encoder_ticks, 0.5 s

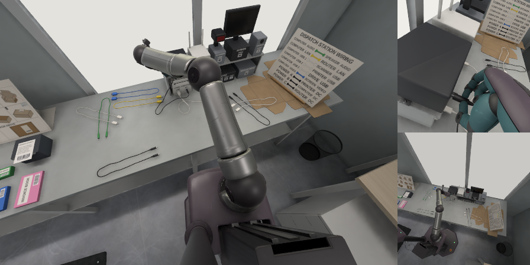R joints -17 62 32 48 111 -84 -48, 708 222 187, 29 6 -96, 21 -98 0, 0, tips 17 36 106, 19 56 108, 7 45 63, -10 43 56, -22 42 51. Torso joints 685. Base. Head -6 61. Camera 7 147 753, 48 -6 -87, -11 -99 0
1854,2750,2418,2599,3310,1089,1505,0,17,36,106,19,56,108,7,45,63,-10,43,56,-22,42,51,685,0,0,2048,1976,2740

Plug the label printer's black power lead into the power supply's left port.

1838,2784,2414,2527,3303,1079,1473,0,21,57,93,24,37,94,7,45,63,-10,43,56,-21,42,51,685,0,0,2048,1976,2740
